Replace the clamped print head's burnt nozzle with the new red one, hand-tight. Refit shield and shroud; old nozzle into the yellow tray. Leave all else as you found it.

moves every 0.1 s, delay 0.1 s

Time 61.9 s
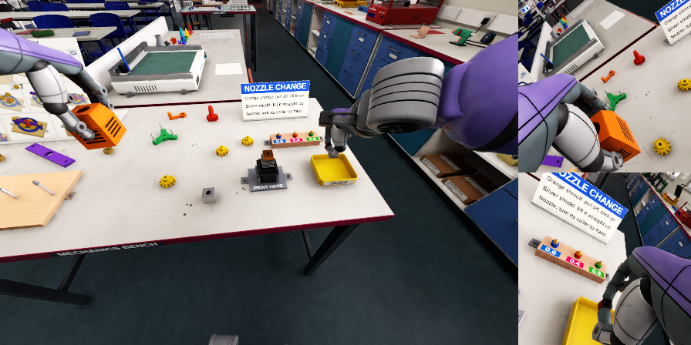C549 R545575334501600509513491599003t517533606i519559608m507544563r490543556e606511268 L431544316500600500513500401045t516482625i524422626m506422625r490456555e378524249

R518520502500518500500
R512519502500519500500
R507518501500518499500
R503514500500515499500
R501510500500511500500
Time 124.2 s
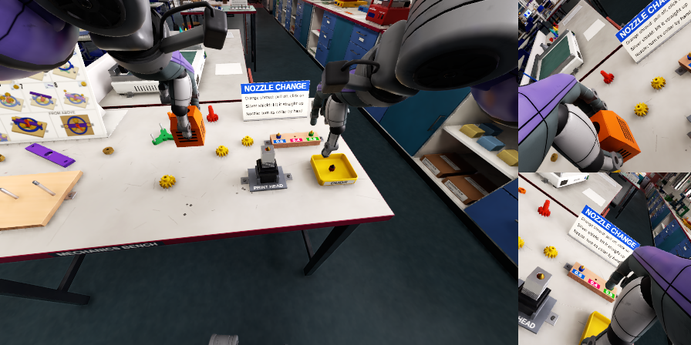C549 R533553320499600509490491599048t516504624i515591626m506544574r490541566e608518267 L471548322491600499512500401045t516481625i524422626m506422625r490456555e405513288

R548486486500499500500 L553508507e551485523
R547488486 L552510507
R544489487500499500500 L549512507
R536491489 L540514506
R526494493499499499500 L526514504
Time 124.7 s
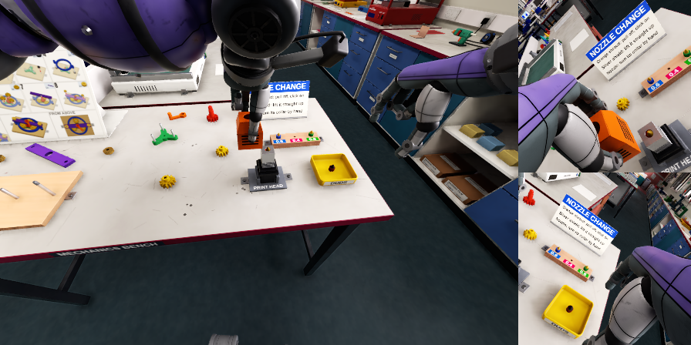C549 R558546313499600509488491599049t515503624i515591626m506544574r490541566e622521243 L500554326490600499512500401045t516481625i524422626m506422625r490456555e431508300

R516496496 L513511502
R506498498500500500500 L505505501
hold
hold
hold
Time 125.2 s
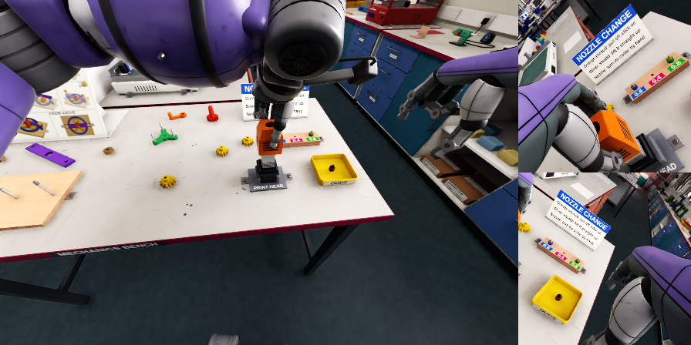C549 R566544311499600509487491599049t515503624i515591626m506544574r490541566e625522235 L507558327491600499512500401045t516481625i524422626m506422625r490456555e439510303

L499512499501500500500t502470491i498516497m500514496r500501501
L499525499t504456482i498524494m499521493e500509502
L500532499501500500500t504454481i498525494m499523493
L500530499502500500500i497526494
L500522499
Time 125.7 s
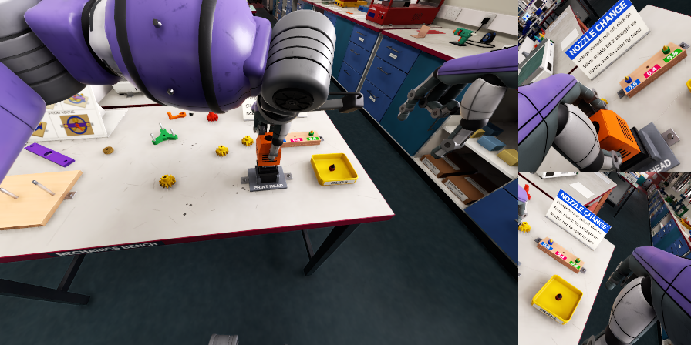C549 R566544310499600509487491599049t515503624i515591626m506544574r490541566e624522235 L507568327491600501512502401043t515480624i524422626m506422625r490457556e439513303

L500513500501500500500t504458483i498524494m500522493r500499499
L500511500t503465488i499520496m500518495
L500510500t503467489i499519496m500517495
Lt504462486i498521495m499519494
L499508500t505458484i498523495m499521494
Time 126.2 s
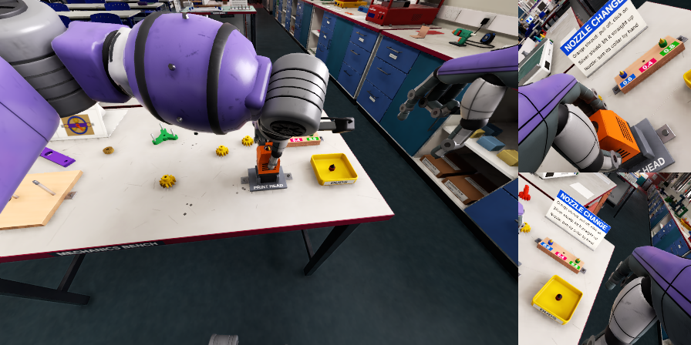C549 R566544311499600509487491599049t515503624i515591626m506544574r490541566e625522236 L508574327491600503512504401043t515480624i524422625m506422625r490456555e440518305

Lt506454481i498525494m499523492
hold
hold
L500510500
L500512500
L499513500
L499515500
L499516500
L499517500
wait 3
L499513500
L499509500
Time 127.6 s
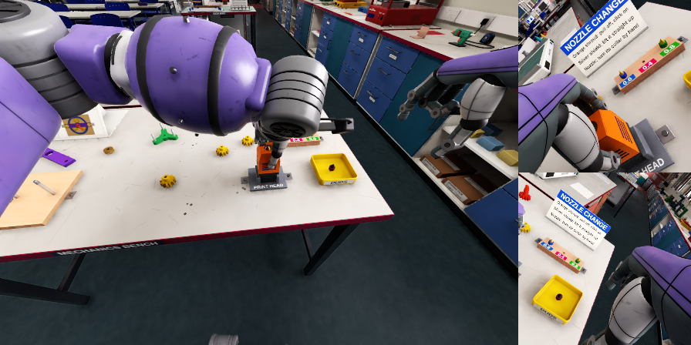C549 R566544311499600509487491599049t515503624i515591626m506544574r490541566e625522236 L508574328492600503513504401043t514480624i524423625m505422625r490456555e440519305

L499505500
L499501499500500501500
L499499499
L500498500e501494500
Re500496498 L500498500
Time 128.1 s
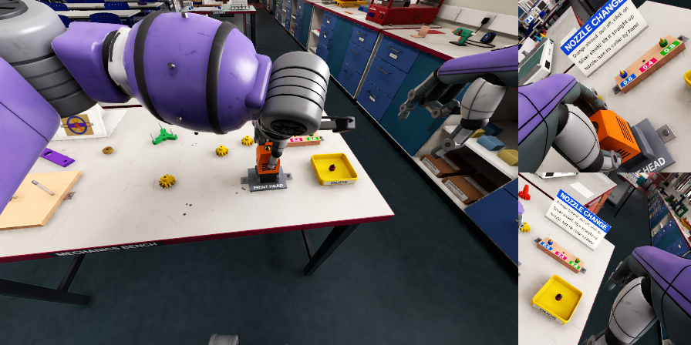C549 R566544310499600509487491599049t515503624i515591626m506544574r490541566e624522235 L507573327491600502513504401043t515480624i524422625m506422625r490456555e440518304

Lt504457483i497523494m500522493
Lt504456483
Lt505454481i498525494m499523492
Lt503464488i499519496m499518495
L500499500t501487498i499506499m500506499
L500500500t500501500i499499500m501500500
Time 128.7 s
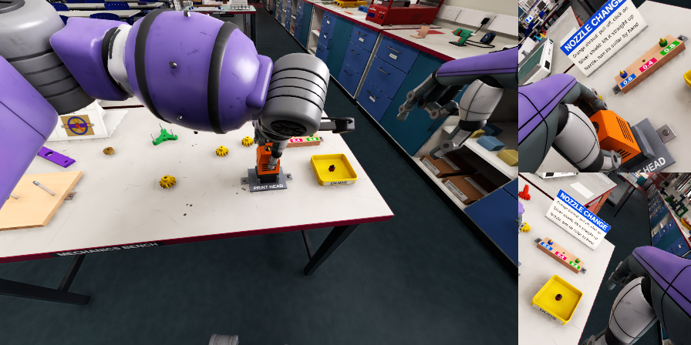C549 R566544311499600509487491599049t515503624i515591626m506544574r490541566e625522235 L507574327490600502512503401044t515481624i524422625m506422625r490456555e440517304

Lt500501500i499499500m500499500
L500501499t500501500i500498500m500498500
Lt500501500i500498500m500498500
L500499500t500506500i500495500m500495500r500501502
L500491500t500512500i500490500m500490500r500501505
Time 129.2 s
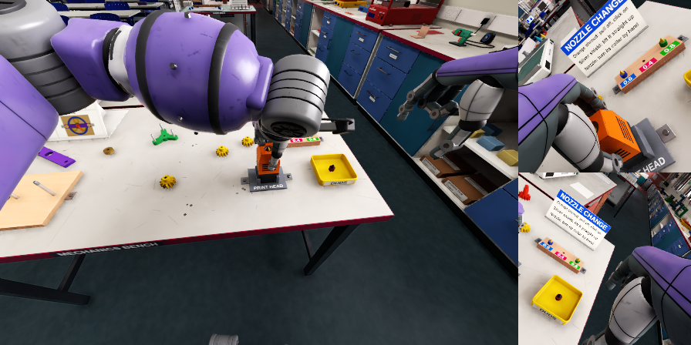C549 R566544311499600509487491599049t515503624i515591626m506544574r490541566e625522235 L507574327490600503512504401050t515484624i524419625m507419626r490457555e440517304

L500481500t500512500i500490500m500489500r500501505
L499472500t500507500i500495500m500494500r500501505
L498467498i500501500m500500499r500501505
L487465490i500502500m500503500r500501504e488472490
L475467481r500501503e476469485
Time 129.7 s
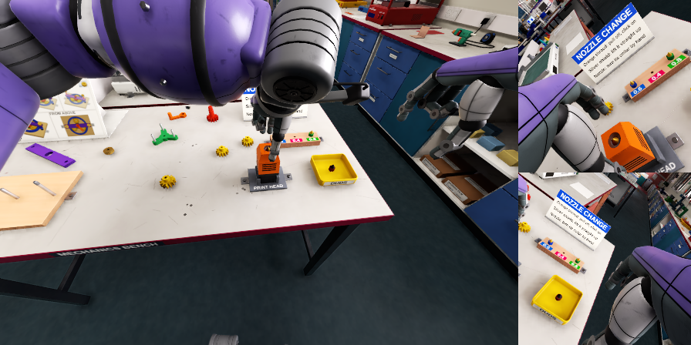C549 R566544311499600509487491599049t515503624i515591626m506544574r490541566e624522235 L506561326490600503512504401071t515496625i524410625m507409625r490459563e439512303

L466473474m500501500r500501502e467480484
L461479469e463488483
L460484469e462491481
L461487470
L470491476
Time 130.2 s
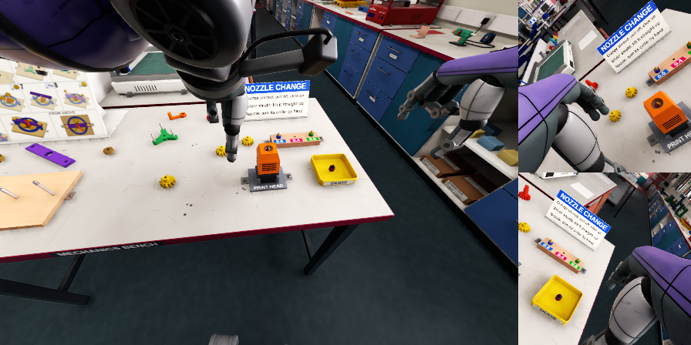C549 R566544311499600509487491599049t515503624i515591626m506544574r490541566e625522235 L487548311491600503512504401070t515496625i524411625m507411625r490460566e421501294

L480495484
L489498492
hold
L500500500
hold
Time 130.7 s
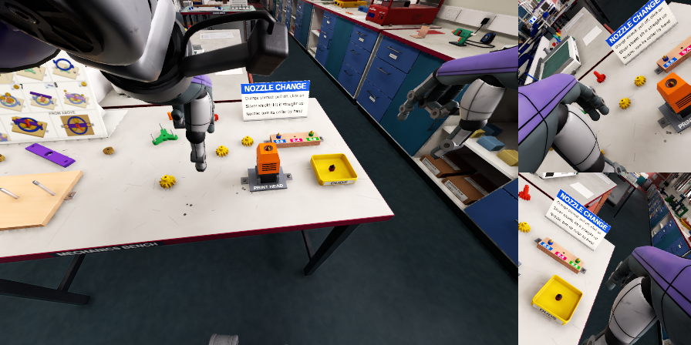C549 R566544311499600509487491599049t515503624i515591626m506544574r490541566e625522235 L479546305491600503512504401070t515496625i524411625m507411625r490460566e412500288

hold
hold
hold
hold
hold
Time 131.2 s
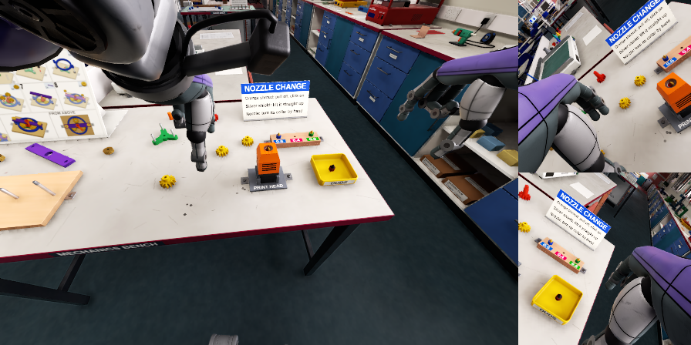C549 R566544311499600509487491599049t515503624i515591626m506544574r490541566e625522235 L480546305490600503512504401070t515496625i524411625m507411625r490460566e412500288

hold
hold
hold
hold
hold
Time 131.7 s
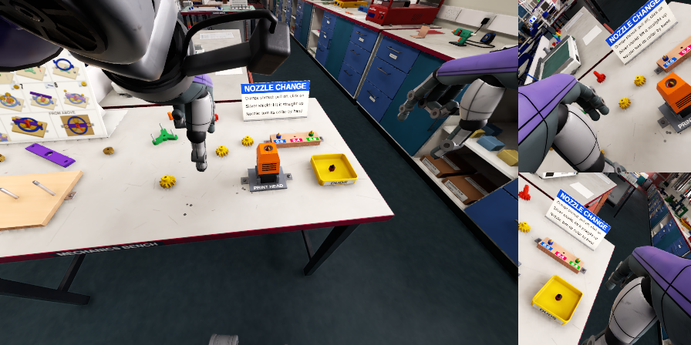C549 R566544311499600509487491599049t515503624i515591626m506544574r490541566e625522235 L480546305490600503512504401070t515496625i524411625m507411625r490460566e412500288

done
